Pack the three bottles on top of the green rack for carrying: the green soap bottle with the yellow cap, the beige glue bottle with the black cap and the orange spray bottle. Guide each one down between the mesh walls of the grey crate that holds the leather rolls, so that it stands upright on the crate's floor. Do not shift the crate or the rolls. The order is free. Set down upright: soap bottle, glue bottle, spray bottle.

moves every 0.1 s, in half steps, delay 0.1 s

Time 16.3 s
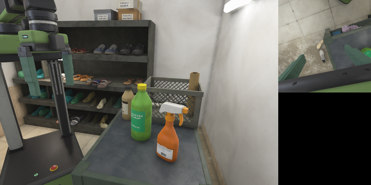C520 R439536354503600494530505595110e419469375

hold
R505500504498496501500
R511500512498490501495
R521500523495480503500
R529498532493470504497
R538498541491462505500
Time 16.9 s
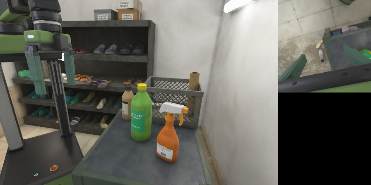C520 R441536356503600492524507597102e420469377

R541498546491458505500
R543498550491454505500
R545498553489454506495
R543496554489454506500
R543496554489454506500
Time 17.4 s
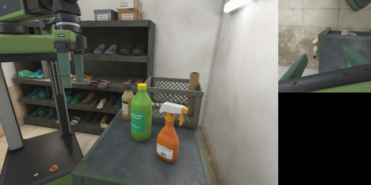C520 R449536365502599486493514599097e427469389

R541496555489452506500
R541496555489452506495
R540496558490454507500
R540496558490454507500
R539494559490454507500
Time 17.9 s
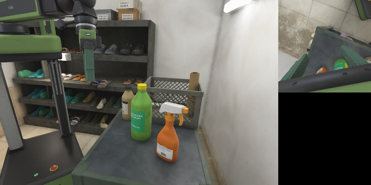C520 R458535377503598479460520589092e434469402

R537494560488454507495
R536494558488454507500
R535494561488454507500
R535494561489452508500
R533494561489452508495
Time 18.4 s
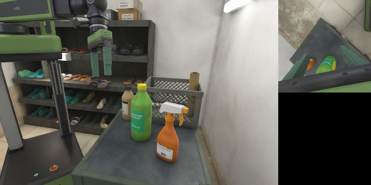C520 R465534389506596472432524570087e438469416

R532494562489454508500
R532492562489454508500
R530492563489454508500
R530492563489454508500
R528492564489454508500
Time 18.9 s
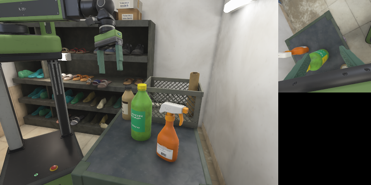C520 R472532402510594467412524541082e441469430

R525490564486454508497
R526490565486454508500
R525490566486454508500
R525490566487456509500
R523490567487456509500
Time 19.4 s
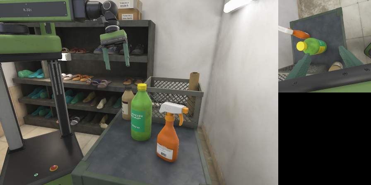C520 R477530415516591462403521508079e442469444

R521490568485456510500
R519490569484454509500
R519490569484454509500
R518490570484454509500
R518488570484456509500
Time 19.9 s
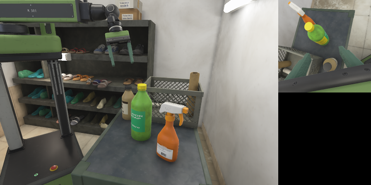C520 R481528429523588458404513475079e441469457

R516488571484456509500
R514488568484458509500
R510490561486462508500
R508492548489470506500
R507494537491478505500
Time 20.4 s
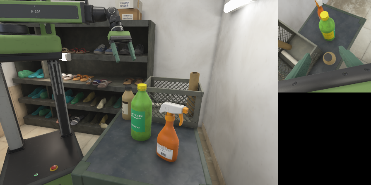C520 R484526443531584456415503447079e439469470

R503496523495486503500
hold
R500498504
R501500502500498500500
R500500500
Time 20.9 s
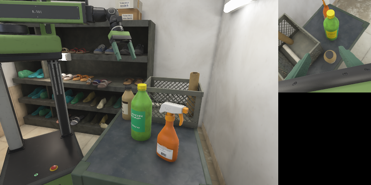C520 R485525447533583456420500440079e438469474

hold
hold
hold
R500506500e502506499
R500518500e502518499
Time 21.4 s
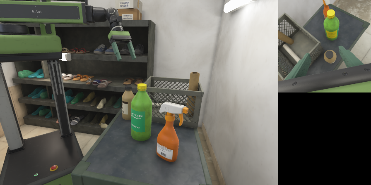C520 R485525447533583456420500440079e438469474

R500536500e502534499
R500552500e504548498
R500564500e505556497
R500572500e508558493
R500572500e508560493
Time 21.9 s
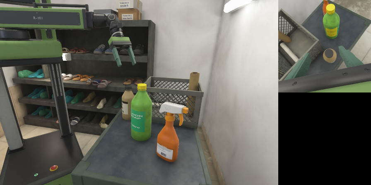C520 R485534447533584457420500440079e438476474

R500570500e505560497
R500568500e504560498
R500566500e502560499
R502568499e502560499
R502568499e502560499
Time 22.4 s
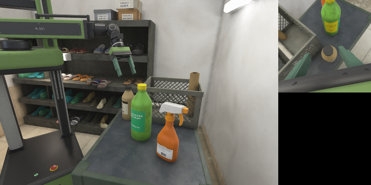C520 R485547447532584457420500440079e438489474

R500568500e504560498
R500568500e502560499
R500566500e500560500
R500562500e498560501
R500552500e496558505
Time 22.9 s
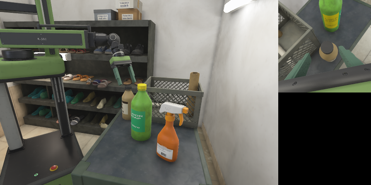C520 R485559447532585457420500440079e438501474

R500538500e496542505
R500520500e497522504
hold
hold
hold
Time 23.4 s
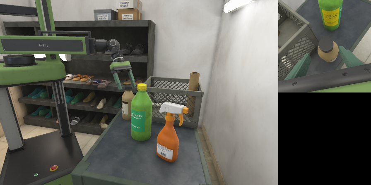C520 R485565447533583456420500440079e438509474

R503500489500500500493
R507500480500500500484
R510500472
R511500469500500500490
R509500470
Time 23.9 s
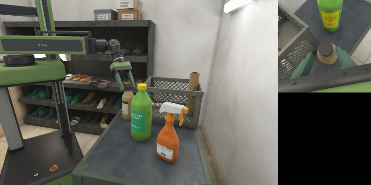C520 R486565444533584456420500440057e439509472

R507500476
R505500484
hold
hold
R499500498500500500460
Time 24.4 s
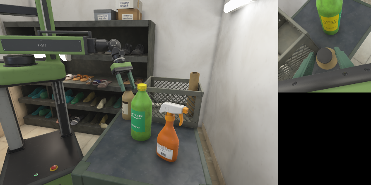C520 R487565440533584456420500440055e440509469

R500500500500500500460
R500500500500500500460
hold
hold
hold
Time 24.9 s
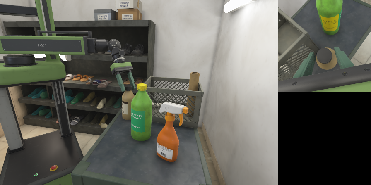C520 R487565440533584456420500440052e440509469

R500500500500500500460
R500500500500500500490
R500500500500500500490
R500500500500500500490
hold
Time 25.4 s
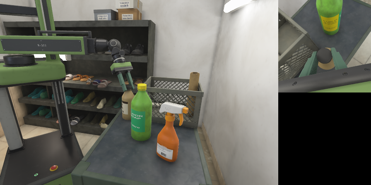C520 R487565440533584456420500440036e440509469

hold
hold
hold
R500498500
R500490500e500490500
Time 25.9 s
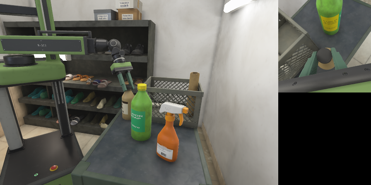C520 R487565440533584456420500440036e440509469

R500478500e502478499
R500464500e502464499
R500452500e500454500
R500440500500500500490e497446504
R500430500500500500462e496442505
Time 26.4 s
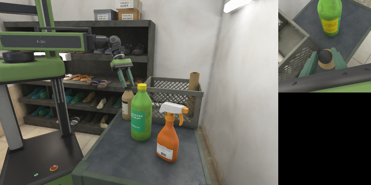C520 R487559440533584456420500440038e440504469

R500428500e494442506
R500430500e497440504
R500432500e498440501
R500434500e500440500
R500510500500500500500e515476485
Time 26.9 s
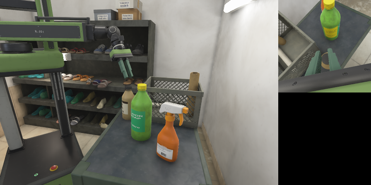C520 R487546440534583455420500440012e439492469

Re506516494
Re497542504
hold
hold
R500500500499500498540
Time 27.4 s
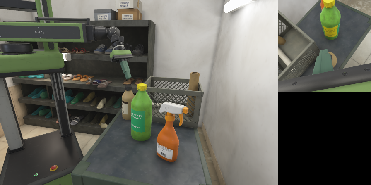C520 R487549440534583455420500440000e440493469

R500500500500500500540
R500500500500500500540
R500500500500500500540
R500500500500500500537
hold
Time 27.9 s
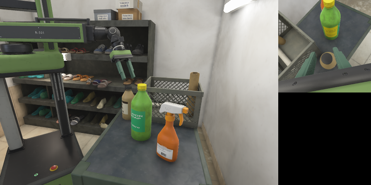C520 R487549440534583455420500440055e439493469

hold
hold
hold
hold
hold
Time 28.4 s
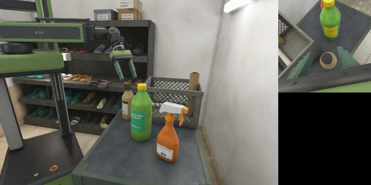C520 R487549440534583455420500440070e439493469

R502510499e500512500
R502528499e500528500
R500548500e501544497
R500564500e503556496
R499570498e504558495
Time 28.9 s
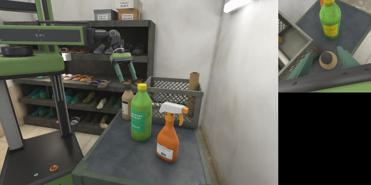C520 R487553440534583455420500440070e440497469

R499568498e504560495
R500560500e498560501
R500542500e497548504
hold
R500508500
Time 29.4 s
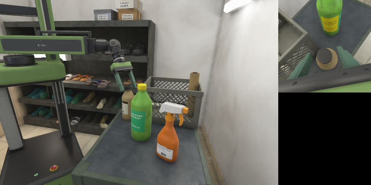C520 R487565440534583455420500440070e440509469

hold
hold
R500500500500500500460
R500500500500500500460
R500500500500500500460
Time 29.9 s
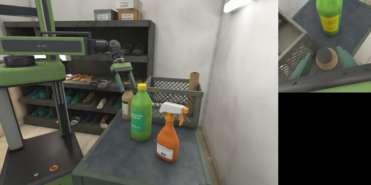C520 R487566440534583455420500440059e439510469

R500500500500500500460
R500500500500500500462
hold
hold
hold
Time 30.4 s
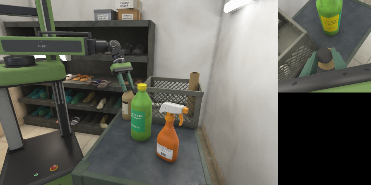C520 R487566440534583455420500440036e439510469

R500498500
R500490500e500492500
R500480500e500480500
R500466500e500466500
R500452500e498456501
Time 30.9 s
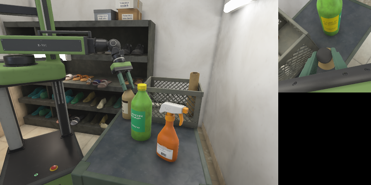C520 R487564440534583455420500440036e439509469

R500438500e497446504
R500428500e494442506
R500424500e492440507
R500428500e496440505
R499430498e496440502
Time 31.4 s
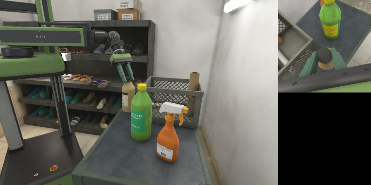C520 R487552440535582454420500440036e439498470

R499432498e498440501
R500432500e498440501
R500430500e499440503
R500430500e499440503
R500432500e498440501
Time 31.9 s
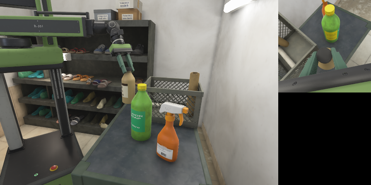C520 R487539440535581454420500440036e439486470

R500434500e500440500
R500432500e498440501
R500430500e496440502
R500430500e496440502
R500432500e498440501
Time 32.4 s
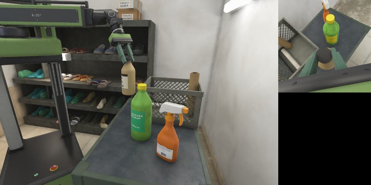C520 R487527440535581454420500440036e439473470

R500432500e498440501
R500434500e498440501
R500436500e500440500
R499442498e503440496
R499454498e503450496
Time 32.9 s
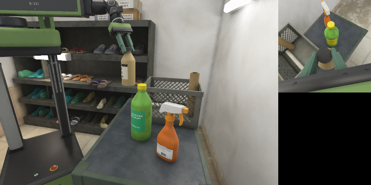C520 R487514440535582454420500440036e439461470

R499468498e503466496
R498484501e500484500
Re500496500
hold
hold
